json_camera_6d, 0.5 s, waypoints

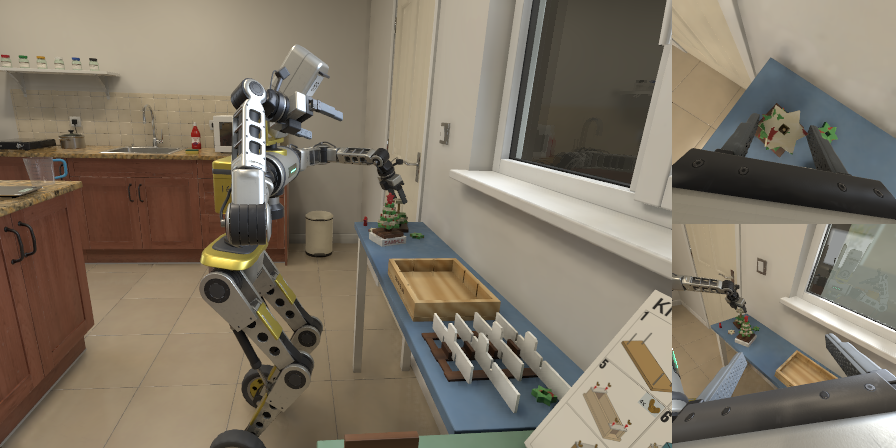R -35 -248 990, 74 13 66, 67 -21 -71, 110. L 270 -107 1675, 44 77 46, 44 27 -86, 67. Base. Camera 1276, 3 -96 -28
{"right": {"position": [-0.035, -0.248, 0.990], "rotation": [-0.044, -0.968, 0.247, 0.668, -0.213, -0.714], "gripper": 0.110}, "left": {"position": [0.270, -0.107, 1.675], "rotation": [0.783, -0.583, 0.218, 0.437, 0.266, -0.859], "gripper": 0.067}, "base": [0.000, 0.000, 0.000]}

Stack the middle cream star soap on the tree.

{"right": {"position": [-0.035, -0.248, 0.990], "rotation": [-0.044, -0.968, 0.247, 0.667, -0.213, -0.714], "gripper": 0.110}, "left": {"position": [0.269, -0.066, 1.687], "rotation": [0.783, -0.584, 0.215, 0.432, 0.262, -0.863], "gripper": 0.057}, "base": [-0.001, 0.000, 0.000]}
